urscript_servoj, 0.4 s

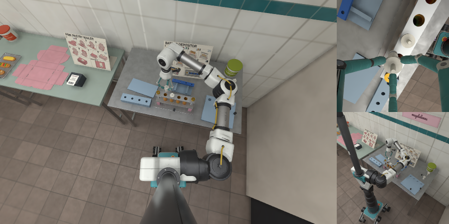R joints 90 19 -81 76 -93 99 74, 566 12 248, 0 0 -100, -96 29 0, 31, tips 0 -21 199, 19 12 199, -18 11 199. Torso joints 446. Base. Head 0 69. Camera 38 -4 1095, 36 0 -93, 0 -100 0
servoj([1.5693, 0.3371, -1.4075, 1.3292, -1.6223, 1.7199, 1.2854])
rq_move(210)
set_thumb([0.000, -0.021, 0.199])
set_index([0.019, 0.012, 0.199])
set_middle([-0.018, 0.011, 0.199])
set_torso([0.446])
set_base([0.000, 0.000, 0.0000])
set_head([0.0000, 1.1976])

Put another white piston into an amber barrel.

servoj([1.5579, 0.3344, -1.4030, 1.3654, -1.6099, 1.7192, 1.3267])
rq_move(232)
set_thumb([0.000, -0.012, 0.196])
set_index([0.006, 0.002, 0.195])
set_middle([-0.006, 0.004, 0.195])
set_base([0.000, 0.000, 0.0001])
